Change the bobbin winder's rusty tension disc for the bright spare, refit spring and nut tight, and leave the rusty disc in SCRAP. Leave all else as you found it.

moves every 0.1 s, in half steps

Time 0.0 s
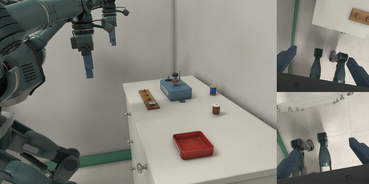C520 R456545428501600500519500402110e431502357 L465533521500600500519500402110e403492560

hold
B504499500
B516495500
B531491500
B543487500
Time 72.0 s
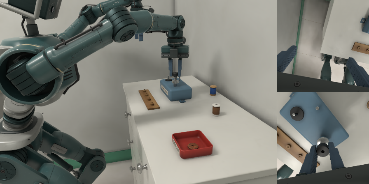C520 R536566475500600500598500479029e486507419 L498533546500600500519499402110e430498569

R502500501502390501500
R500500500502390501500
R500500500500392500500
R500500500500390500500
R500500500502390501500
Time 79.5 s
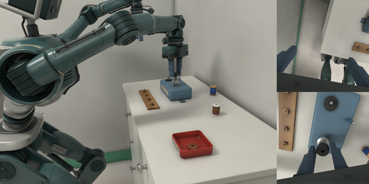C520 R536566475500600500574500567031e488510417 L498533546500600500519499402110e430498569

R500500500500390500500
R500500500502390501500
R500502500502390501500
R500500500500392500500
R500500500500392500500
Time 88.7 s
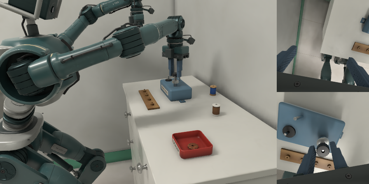C520 R536566475501600500564500423032e492520414 L498533546500600500519499402110e430498569

R500500500500508500468
R500500500500546500500
R500500500500588500500
R500500500500606500500
R500500500500608500500
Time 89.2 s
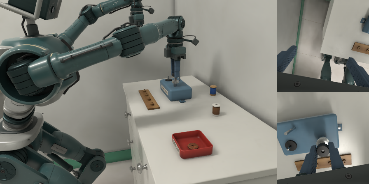C520 R536566475500600500514500401025e491519414 L498533546500600500519499402110e430498569

R500500500498608499500
R500500500498610499500
R500500500498608499500
R500500500498610499500e498488506
R502500501498608499500
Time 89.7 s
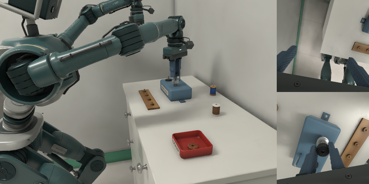C520 R536566475500600500421500438025e491517414 L498533546500600500519500402110e430498569

R502500501498610499500
R502500501498608499500
R502500501498610499500
R502500501498610499500
R502500501498608499500
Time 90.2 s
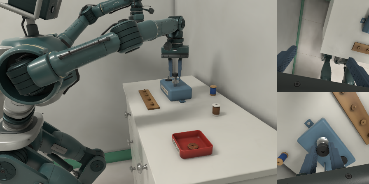C520 R536566475500600500404500527025e490516415 L498533546500600500519500402110e430498569

R502500501498610499500e494486505
R502500501500610497500
R502500501500610497500
R502500501498608499500
R502498501498608499500
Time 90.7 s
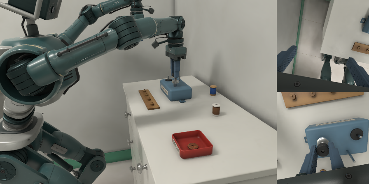C520 R536566475500600500486499599025e489513415 L498533546500600500519500402110e430498569

R502498501498610499500
R502498501498608499500
R502498501497610498500
R502498501497610500500
R502498501497610500500
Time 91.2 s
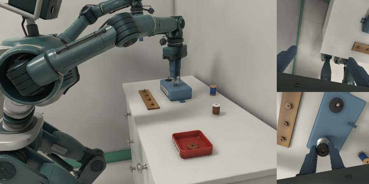C520 R536566475500600500579500562025e488511416 L498533546500600500519500402110e430498569

R502498501498608499500e493486510
R502498501498608499500
R502498501498608499500
R502498501498602499500
R500498500500564500500
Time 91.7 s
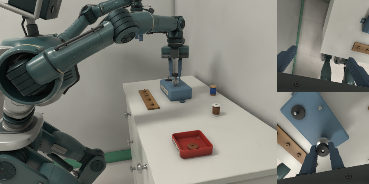C520 R536566475500600500597500474025e487508418 L498533546500600500519500402110e430498569

R500498500500522500500
hold
hold
R500498500500454500510
R500498500500408500507
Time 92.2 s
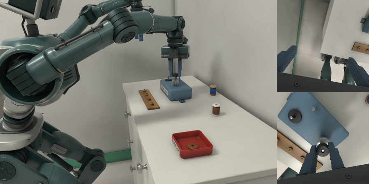C520 R536566475500600500595500470026e487508418 L498533546500600500519499402110e430498569

R500498500502392501500
R500502500502392501500
R501502498500394500500
R500500500500394500500
R500500500502392501500e502504497
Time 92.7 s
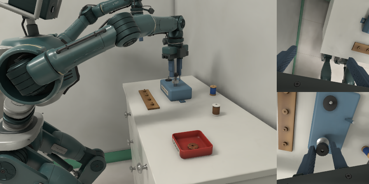C520 R536566475500600500575500566032e488511417 L498533546500600500519499402110e430498569

R500502500502390501500
R500500500500390500500
R500500500500392500500
R500500500502392501500
R500502500502390501500
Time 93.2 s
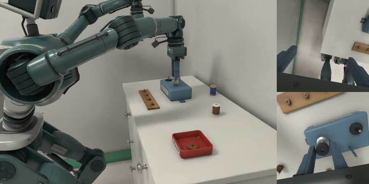C520 R536566475500600500491500600032e489513416 L498533546500600500519499402110e430498569

R500500500500392500500
R500500500500390500500
R500500500502392501500
R501500498502392501500
R500500500500392500500
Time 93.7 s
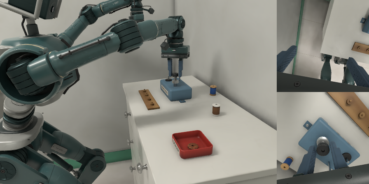C520 R536566475500600500406500533032e491516415 L498533546500600500519499402110e430498569

R499500502500392500500
R500500500502392501500
R501502498500392503500
R500500500500392500500e500500503
R499500502502392501500
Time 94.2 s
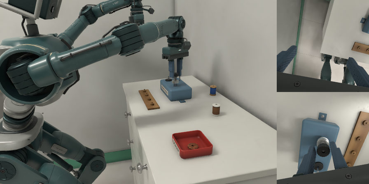C520 R536566475500600500418500443032e491518415 L498533546500600500519500402110e430498569

R500498500502392501500
R501500498500398500500
R500500500500436500500
hold
hold
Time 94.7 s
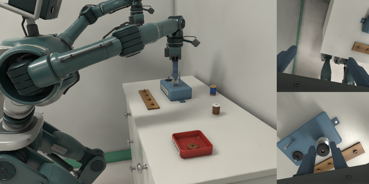C520 R536566475500600500483500401032e491519415 L498533546500600500519499402110e430498569

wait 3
R500502500
hold
R500502500
hold
hold
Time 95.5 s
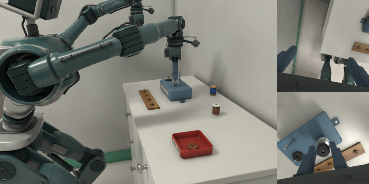C520 R536567475500600500482500402032e491519415 L498533546500600500519499402110e430498569

R500500500500542500468
R500500500498586499500
R500500500498600499500
R502500501498600499500
R502500501498602499500
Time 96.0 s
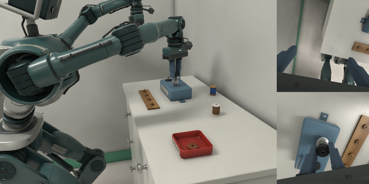C520 R536567475500600500417500444025e491518415 L498533546500600500519500402110e430498569

R500500503498602499500e495488504
R500500503498600499500
R500500503500602497500
R500500503500602497500
R502498501501600498500
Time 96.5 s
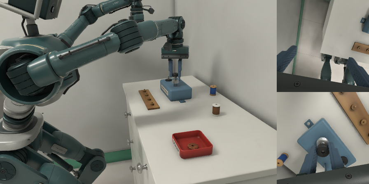C520 R536567475500600500407500537025e490516415 L498533546500600500519500402110e430498569

R503498502500600497500
R503498502498600499500
R503498502500602497500
R503498502500602497500
R503498502500600497500e495486504
